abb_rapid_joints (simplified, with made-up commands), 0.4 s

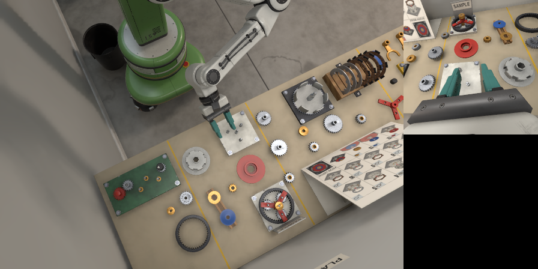R joints -79 68 122 142 1 -78 98, 710 30 98, 80 8 -59, 10 -99 1, 48. Torso joints 524. Camera 880 -158 1073, -19 10 -98, 45 89 1
MoveAbsJ [-78.8,68.2,122.1,142.1,0.9,-77.9,97.7], v10, fine, tool0;
g_MoveTo 48.1;
Set_torso [524.2];

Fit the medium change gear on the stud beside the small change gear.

MoveAbsJ [-88.7,72.6,122.1,137.8,-0.8,-74.4,92.6], v300, fine, tool0;
Set_torso [525.2];
